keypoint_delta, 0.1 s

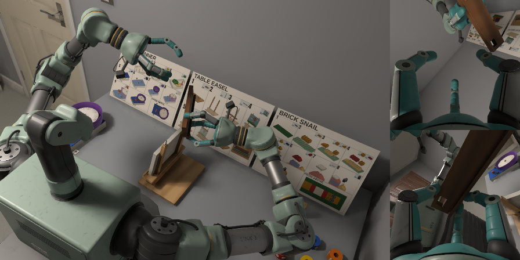R 24 689 730, -97 0 25, 3 99 13, 40, tips 0 -39 147, 12 19 142, -12 18 141. L -38 530 798, 89 39 -23, -31 89 33, 83, tips 0 54 147, 41 -24 147, -41 -24 146. Camera 1129, 5 70 71, 100 -7 0

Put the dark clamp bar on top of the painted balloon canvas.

R475465502521451491498416501t500526492i495486495m505486495 L499501499502495500499503502t500496500i501500500m499499500
